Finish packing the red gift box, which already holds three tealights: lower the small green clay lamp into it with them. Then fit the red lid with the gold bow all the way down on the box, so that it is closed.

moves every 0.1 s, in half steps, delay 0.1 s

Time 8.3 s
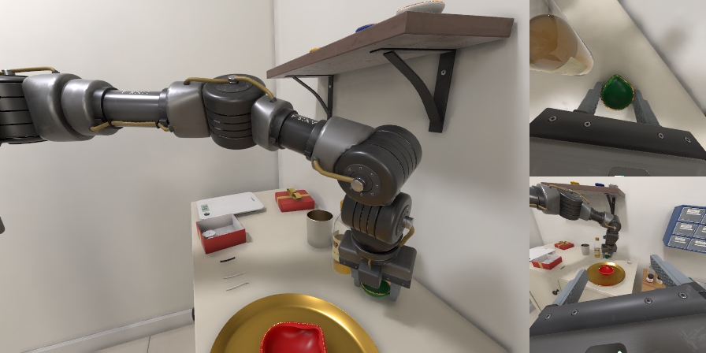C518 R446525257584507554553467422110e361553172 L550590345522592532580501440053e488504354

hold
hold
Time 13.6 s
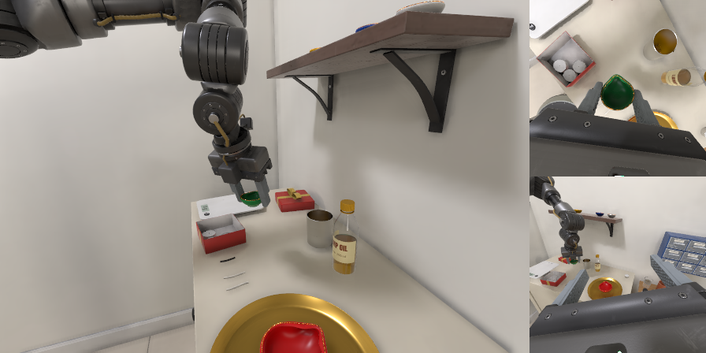C518 R446488257584507554553467422110e361517172 L491554373519592534587500451053e481451394

L435556571500486500500
L435556571500486500500e471552562
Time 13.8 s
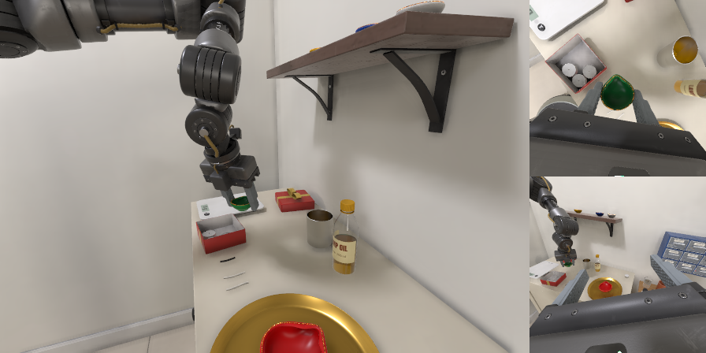C518 R446488257584507554553467422110e361517172 L484560380518592535589500455053e479455399

L434556573500488500500e462556567
L440550567500488500500e458554569
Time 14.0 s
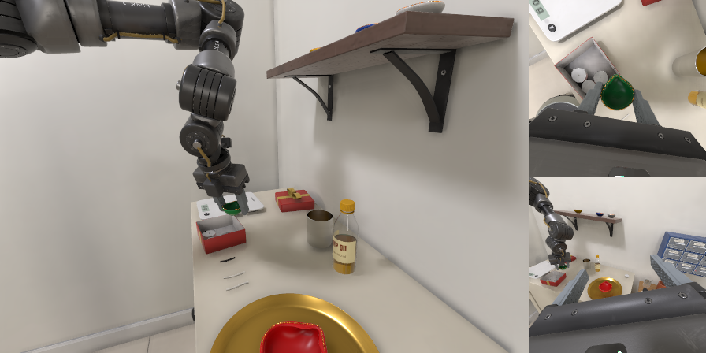C518 R446489257584507554553467422110e361517172 L477566388516592536592500460053e477460405

L445544561500488500500e457544562
L457536547500492500500e461536555
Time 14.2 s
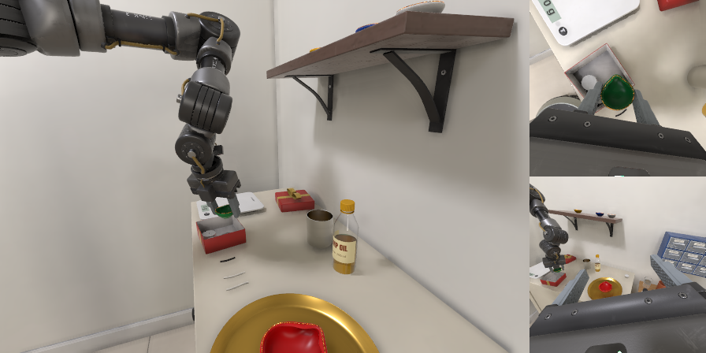C518 R446488257584507554553467422110e361517172 L471571394514592536593500464053e473466412

L470524532500494500500e468528539
L486512517
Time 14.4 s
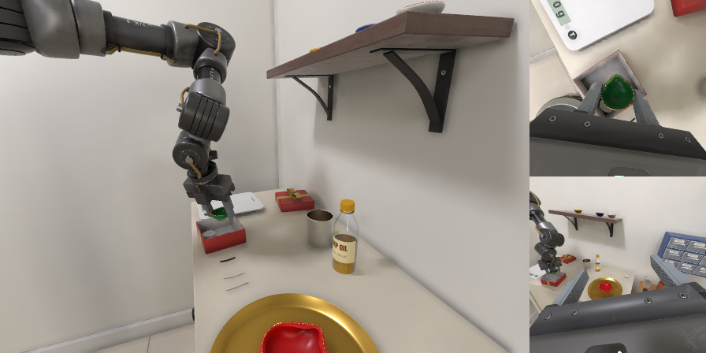C518 R446488257584507554553467422110e361517172 L467575399513592537594500466053e468470417

hold
hold
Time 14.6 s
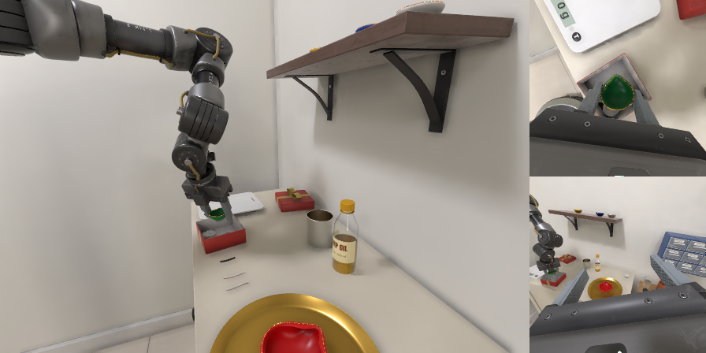C518 R446488257584507554553467422110e361517172 L466575400513592537594500467053e466472420

hold
L500510503
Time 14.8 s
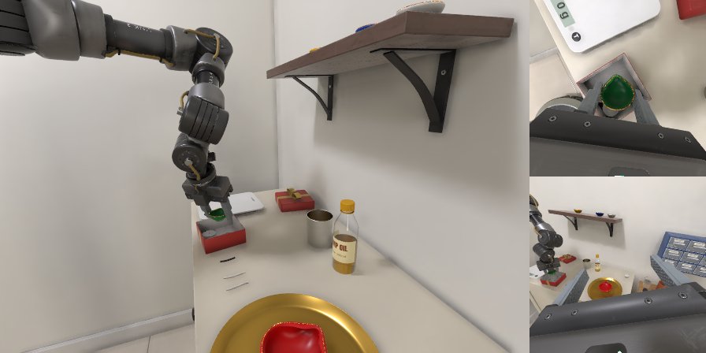C518 R446488257584507554553467422110e361517172 L466575400513592537594500467053e466472420

L503524509
L504536516500502500500e486522514
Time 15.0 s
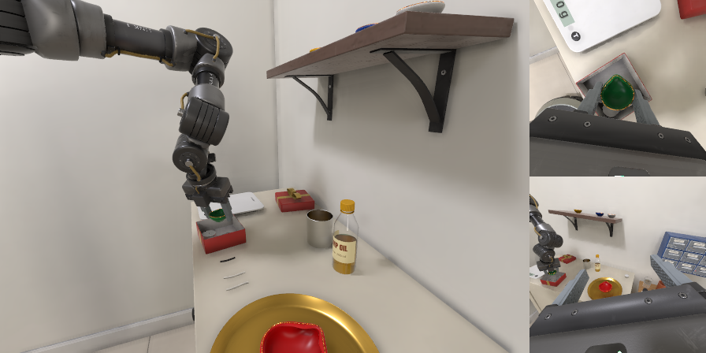C518 R446488257584507554553467422110e361517172 L466577401513592537594500467053e466472420

L507542518e480528517
L504544518e481528515
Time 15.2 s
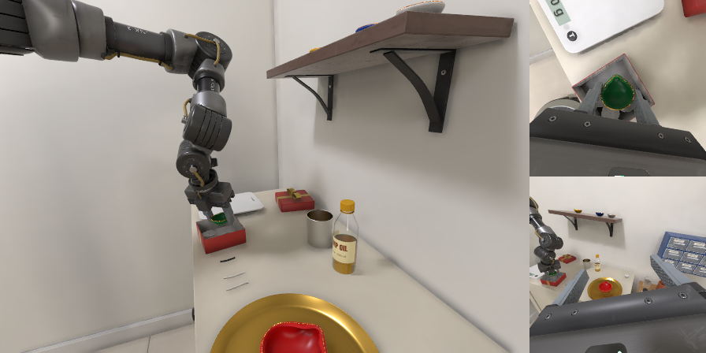C518 R446488257584507554553467422110e361517172 L467581402513592537594500467053e465474420

L504538513e489522508
L503530509e489520508
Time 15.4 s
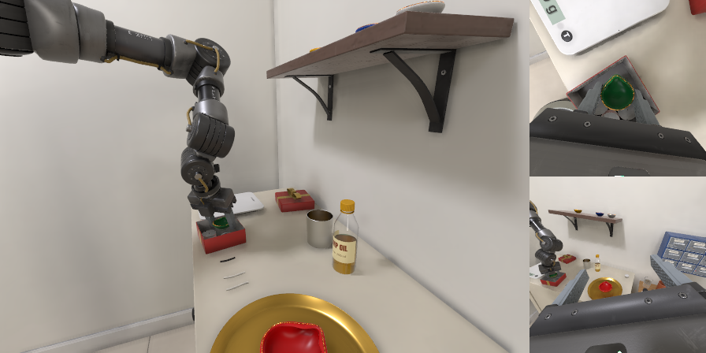C518 R446488257584507554553467422110e361517172 L467586404513592537594500467053e464477422

L503522506500500500515
L501512504500500500504
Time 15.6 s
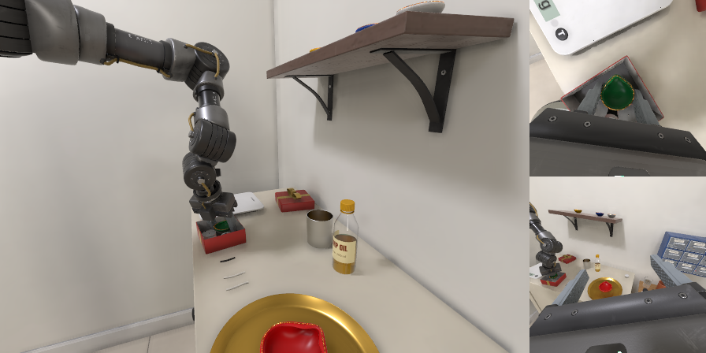C518 R446488257584507554553467422110e361517172 L468588405513592537594500466053e463479423

L500504500
hold
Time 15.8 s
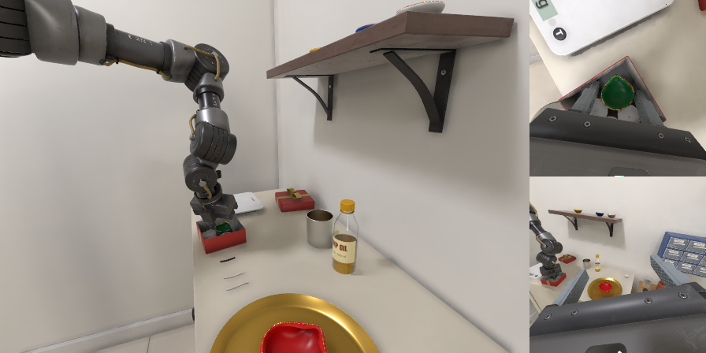C518 R446488257584507554553467422110e361517172 L468589405513592537594500467064e462480423

hold
hold
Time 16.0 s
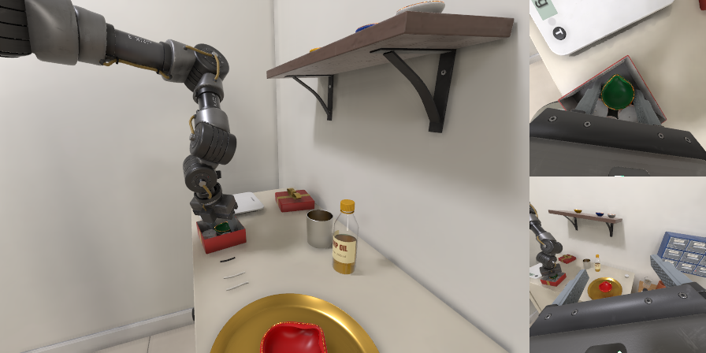C518 R446488257584507554553467422110e361517172 L468589405513592537594500467057e462480423

hold
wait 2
L499484496
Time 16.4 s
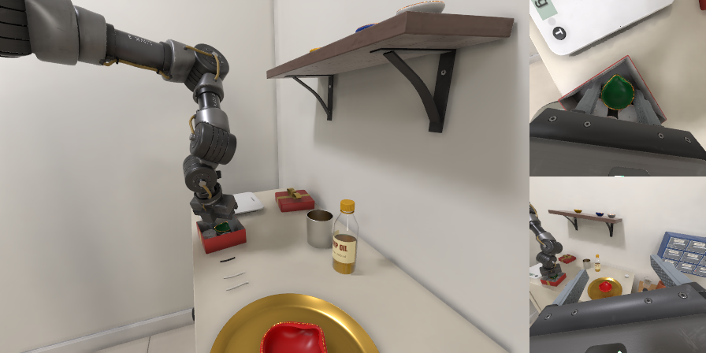C518 R446488257584507554553467422110e361517172 L468589405513592537594500466057e462480423

L499464490500502500503
L502436487500504500500
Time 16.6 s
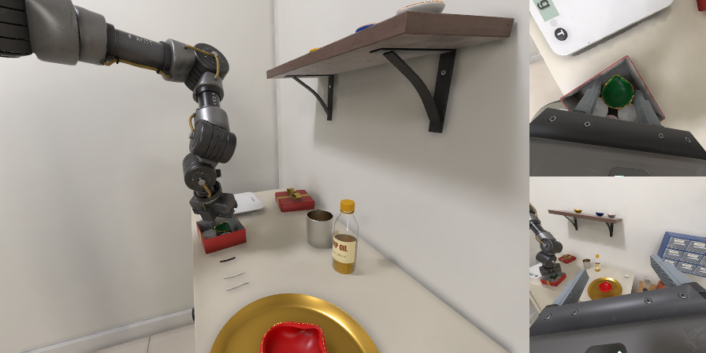C518 R446488257584507554553467422110e361517172 L468587405513592537594500466057e462480423

L510420496501510499510
L538434525501522499500
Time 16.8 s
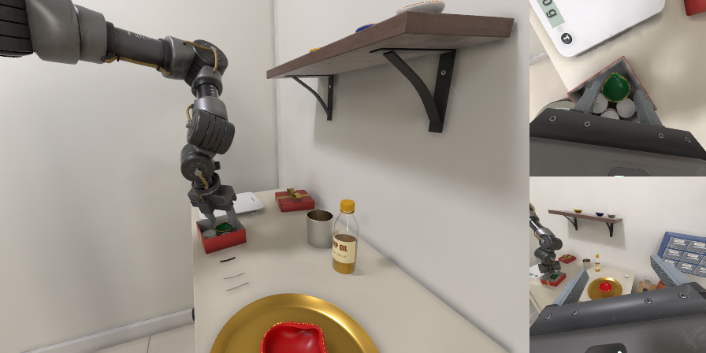C518 R446488257584507554553467422110e361517172 L468580404514592536593500464066e462477424

L566464556503534497508
L582486576503540497500
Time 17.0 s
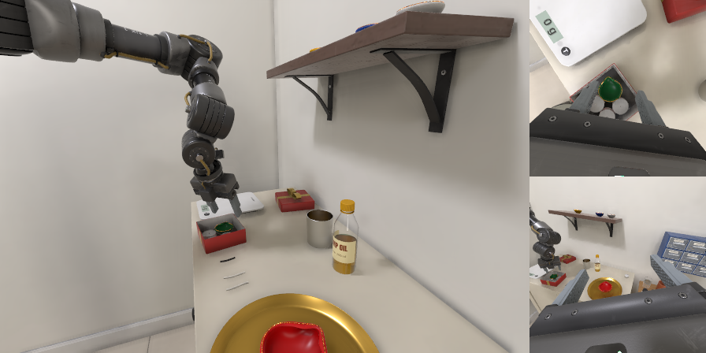C518 R446488257584507554553467422110e361517172 L473574407517592536590500456073e458474428

L584494580503540497508
L584494580503540497500
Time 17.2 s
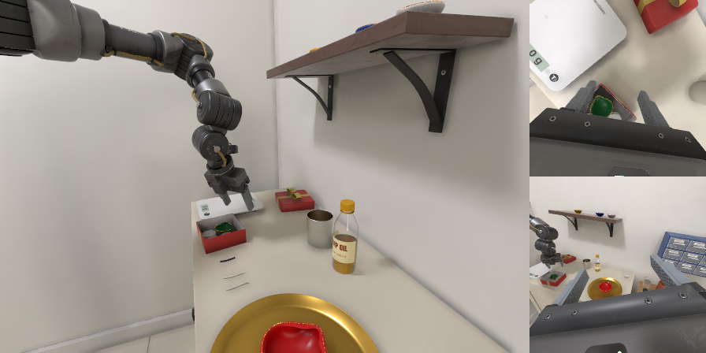C518 R446488257584507554553467422110e361517172 L481573415523591533583500444081e451471435

L584492578503542494508
L584492578503542494500
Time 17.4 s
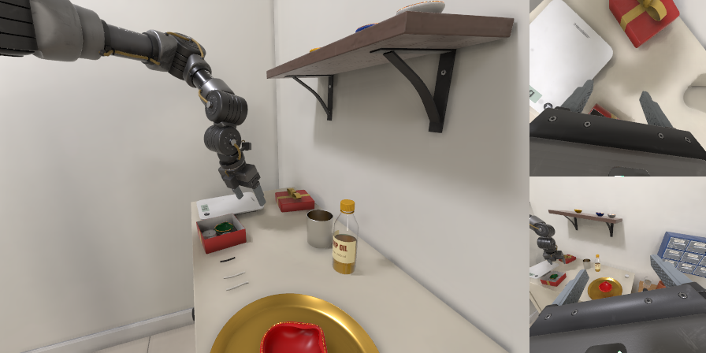C518 R446488257584507554553467422110e361517172 L489573423528591531574500433089e445469439

L584494578503542494507
L585494579501542496500
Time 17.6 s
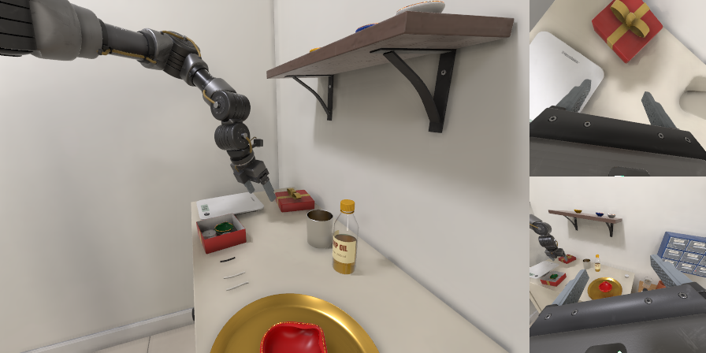C518 R446488257584507554553467422110e361517172 L498572430534590527564500423097e440467442

L584494578501540496507
L580494573501538496500
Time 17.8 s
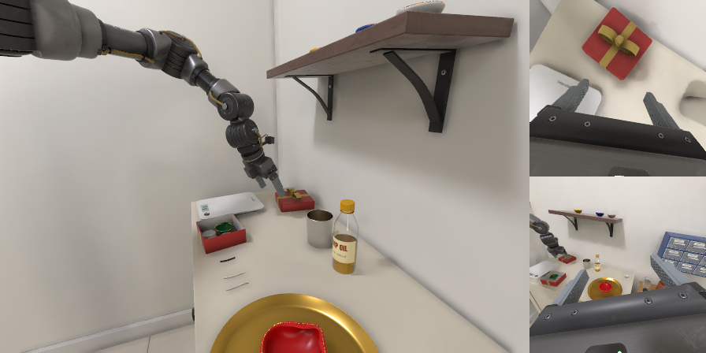C518 R446488257584507554553467422110e361517172 L506572438538590522552499415104e438467443

L573496566503536494503
L557496550503530497500
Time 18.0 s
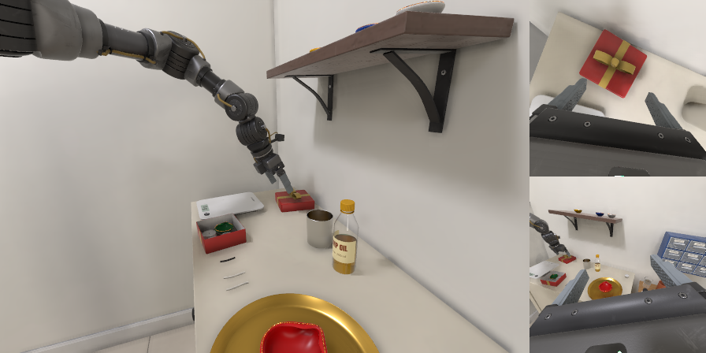C518 R446488257584507554553467422110e361517172 L514571446542589518540499409108e439467442

L538496536503520497500
L522496517500510497500
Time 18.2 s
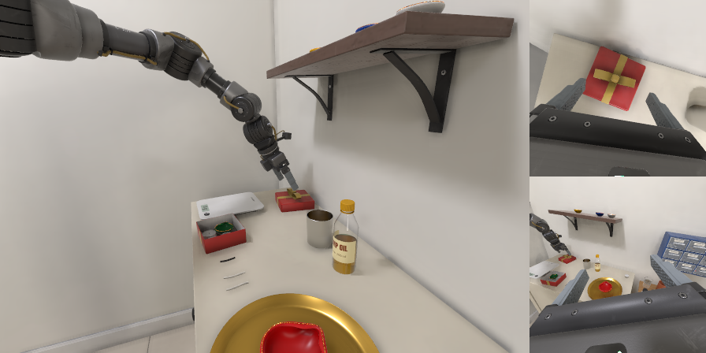C518 R446488257584507554553467422110e361517172 L519571451544589514531500405108e441468441

hold
hold
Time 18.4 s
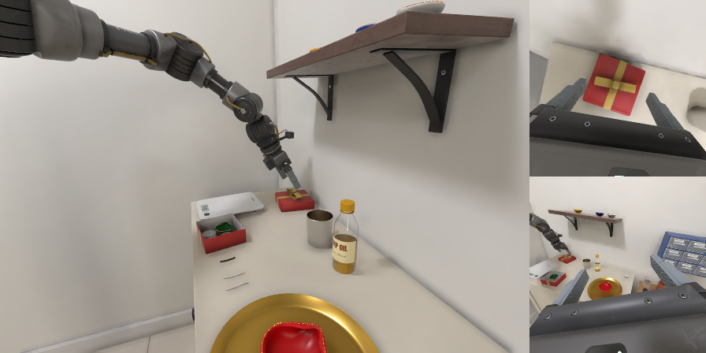C518 R446488257584507554553467422110e361517172 L521571452545588513529500404108e442468441

hold
R500500500 L501512501
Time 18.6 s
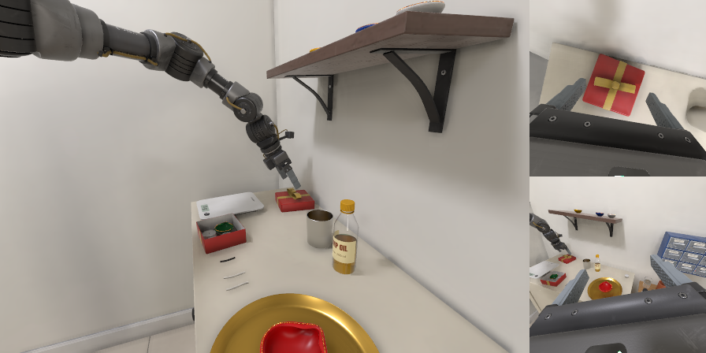C518 R446488257584507554553467422110e361517172 L521571452545588513529500404108e442468441

L506528503501500501500
L510544504501502501500
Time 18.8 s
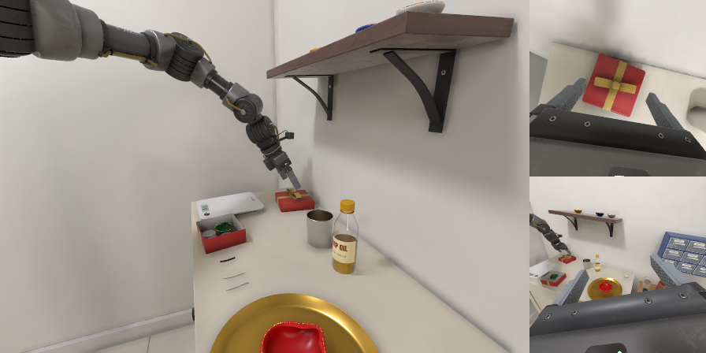C518 R446488257584507554553467422110e361517172 L521572452545588513529500404108e443469440

L513550504
L511546506
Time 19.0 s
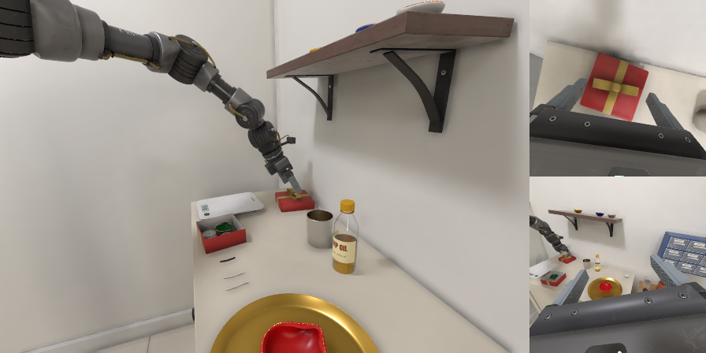C518 R446488257584507554553467422110e361517172 L522575453545588513528500404108e446471438

L508534503
L504518501
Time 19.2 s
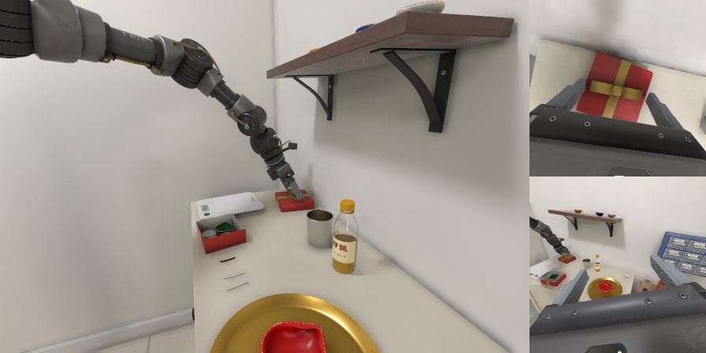C518 R447489257584507554553467422110e361517172 L524582453545589513528500404108e449474435

L500504500501500499500
hold
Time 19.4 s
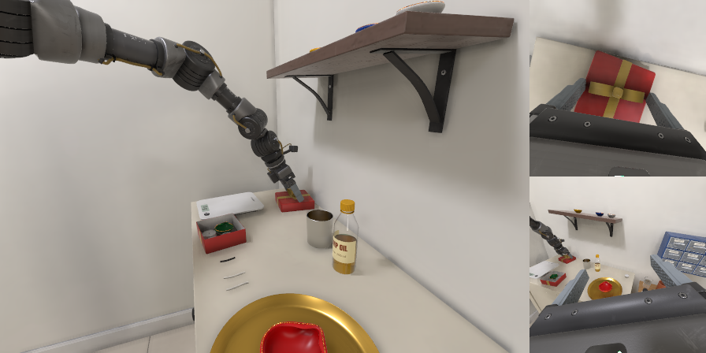C518 R446488257584507554553467422110e361517172 L524583454545588513528500404108e451476434

L500498500500500500494
hold
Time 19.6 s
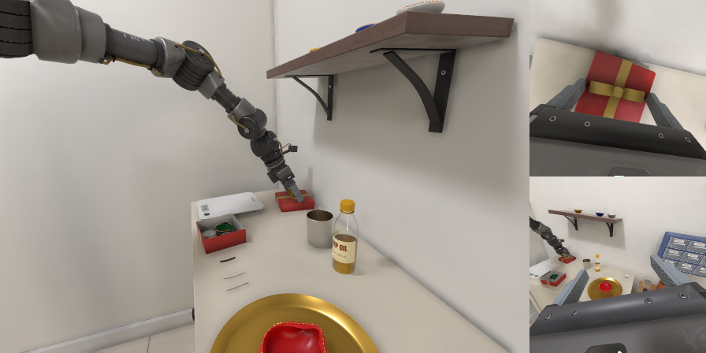C518 R446488257584507554553467422110e361517172 L524583453545588514528501404108e451475434

hold
L499500499500500500494
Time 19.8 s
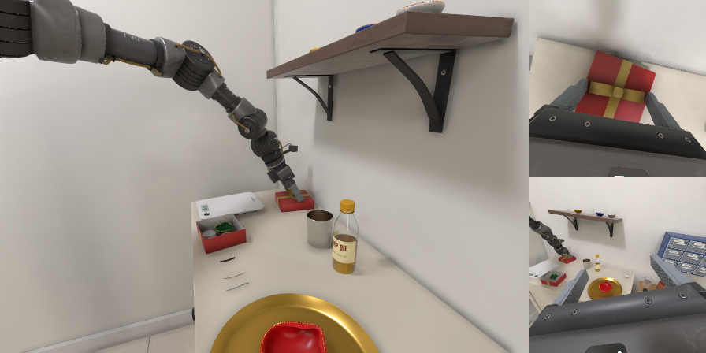C518 R446488257584507554553467422110e361517172 L524583454545588513528500404102e451476434

L499500499
L500500500500500500494
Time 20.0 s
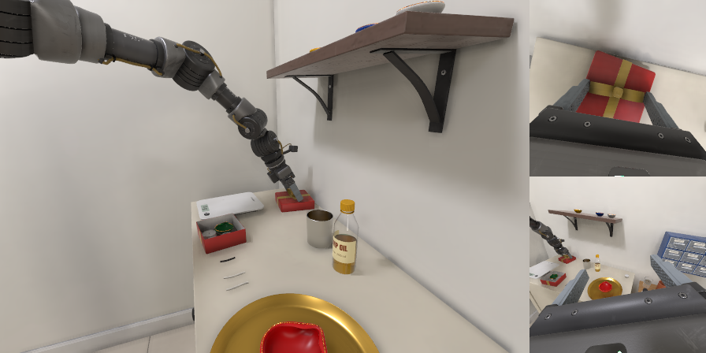C518 R446488257584507554553467422110e361517172 L524583453545588513528500404096e451475434

hold
L500500500500500500494
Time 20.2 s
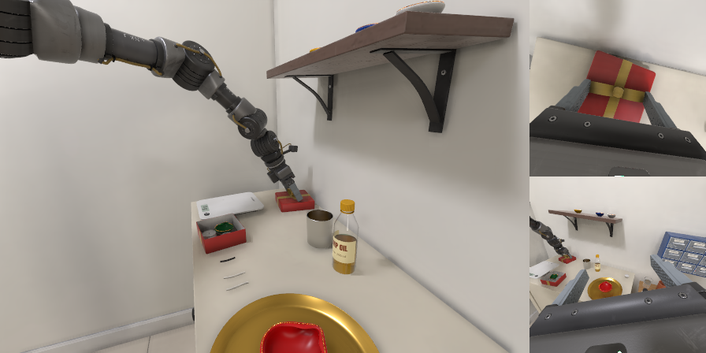C518 R446488257584507554553467422110e361517172 L524583453545588513528500404092e451476434

hold
L500500500500500500494
